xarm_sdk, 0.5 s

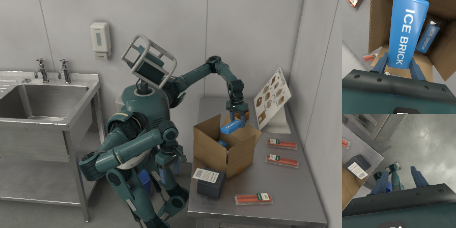R 343 -348 303, 1 0 -100, -26 -96 0, 62. L 444 236 231, 15 -6 -99, -91 38 -16, 55. Base. Camera 806 -1215 1174, -40 76 -52, 89 45 -2
right.set_servo_cartesian([343.2, -348.1, 303.4, 179.9, -0.7, -15.3])
right.set_gripper_position(480)
left.set_servo_cartesian([443.6, 236.4, 231.0, -170.7, -0.1, -112.9])
left.set_gripper_position(422)
base.move(0.0, 0.0, 0.0)

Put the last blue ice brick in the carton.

right.set_servo_cartesian([343.3, -348.0, 303.3, 179.9, -0.7, -15.3])
left.set_servo_cartesian([437.2, 212.5, 225.9, -170.3, -0.2, -117.2])
left.set_gripper_position(349)
